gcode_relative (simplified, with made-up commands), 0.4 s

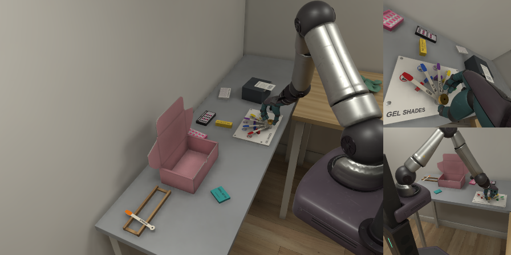R 510 -294 51, 0 -1 -100, 98 -19 0, 36, tips 15 21 124, 24 72 125, 6 72 125, -10 41 66, -21 39 59. Base. Camera -85 689 840, 60 -53 -59, -69 -72 -5

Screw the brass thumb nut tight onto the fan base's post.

G91 G1 X0.1 Y0.6 Z0.1 A0.3 B-0.2 C45.8 S35.6
